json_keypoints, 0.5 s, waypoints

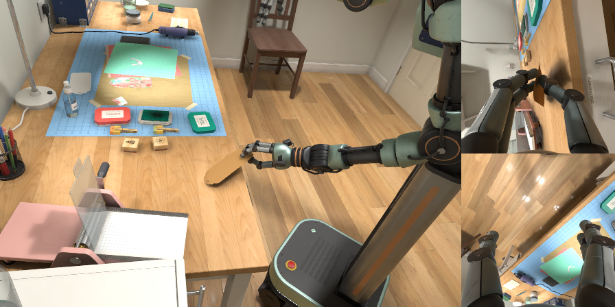R 656 -238 1077, 0 0 -100, 0 100 0, 126, tips 0 -75 146, 12 74 147, -12 74 147. L 398 255 816, 91 25 -34, -33 -9 -94, 0, tips 0 8 147, 12 -7 148, -12 -6 148. Camera 52 1000 1508, 36 -67 -65, -81 -57 13
{"right": {"points": [656.6, -237.9, 1197.2, 656.3, -311.0, 1077.3, 656.3, -164.9, 1077.2], "thumb": [0.0, -74.9, 145.6], "index": [11.5, 73.6, 146.7], "middle": [-11.5, 73.6, 146.7]}, "left": {"points": [289.5, 224.7, 857.2, 394.9, 253.9, 806.7, 401.5, 255.7, 825.5], "thumb": [0.0, 7.7, 146.8], "index": [11.5, -6.9, 148.1], "middle": [-11.5, -6.4, 148.2]}}

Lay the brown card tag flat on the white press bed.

{"right": {"points": [656.6, -237.6, 1197.9, 656.4, -310.9, 1078.1, 656.5, -164.8, 1077.8]}, "left": {"points": [274.1, 294.3, 932.1, 385.9, 320.7, 895.9, 390.4, 321.6, 916.3], "thumb": [0.0, 2.5, 144.9], "index": [11.5, -1.5, 146.5], "middle": [-11.5, -2.3, 146.6]}}
